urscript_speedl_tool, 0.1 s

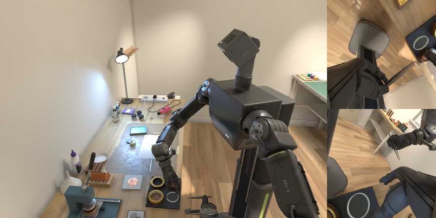R 27 834 760, 0 100 0, 51 0 -86, 71, tips 13 -3 104, 19 79 107, 5 83 105, -8 34 56, -18 32 50. L 166 783 639, 11 0 99, -17 -99 2, 2, tips 13 -32 104, 20 -47 105, 6 -47 105, -8 -34 52, -18 -33 47. Base. Camera 1693, -1 46 89, 100 3 0

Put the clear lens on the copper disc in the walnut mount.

speedl(in_tool([-0.001, -0.003, 0.047, 0.00, 0.00, 0.00]), a=5) # right
rq_move(31) # right
set_thumb([0.000, 0.000, 0.000]) # right
set_index([0.000, 0.000, 0.000]) # right
set_middle([0.000, 0.000, 0.000]) # right
set_ring([0.000, 0.000, 0.000]) # right
set_little([0.000, 0.000, 0.000]) # right
speedl(in_tool([0.000, 0.000, 0.000, 0.00, 0.00, 0.00]), a=5) # left
rq_move(255) # left
set_thumb([0.000, 0.000, 0.000]) # left
set_index([0.000, 0.000, 0.000]) # left
set_middle([0.000, 0.000, 0.000]) # left
set_ring([0.000, 0.000, 0.000]) # left
set_little([0.000, 0.000, 0.000]) # left
set_base([0.000, 0.000, 0.00])
